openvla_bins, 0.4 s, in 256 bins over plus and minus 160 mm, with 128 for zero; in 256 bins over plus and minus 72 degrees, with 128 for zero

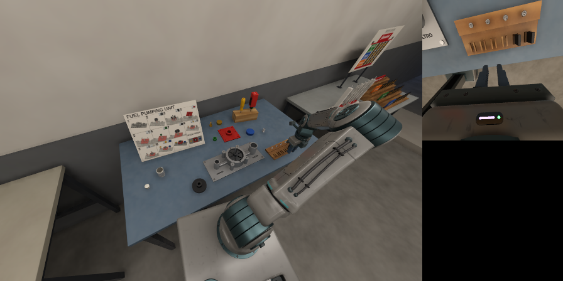R 479 60 843, -1 67 75, 93 -26 25, 19. Base. Camera 758, 0 -66 -75

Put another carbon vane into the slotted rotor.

158 99 167 128 122 123 44 128 128 128
